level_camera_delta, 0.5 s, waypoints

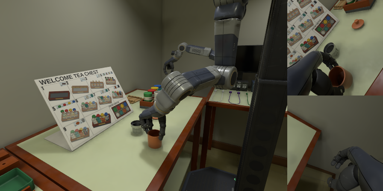R 208 213 1294, 0 100 0, -75 0 66, 30, tips 15 24 124, 24 70 125, 6 70 125, -10 40 66, -22 39 60. L 34 315 514, 1 100 0, 62 -1 -79, 48, tips 15 -15 124, 24 -79 125, 6 -78 125, -10 -42 56, -22 -42 51. Base. Camera 368, -1 30 95, 100 3 0

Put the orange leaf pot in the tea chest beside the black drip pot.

R500500500500500500501t500500500i500499500m500500500r500500500l500500500 L498420502500500500485t502477495i499512498m500512497r499499499l500500500 B500500500
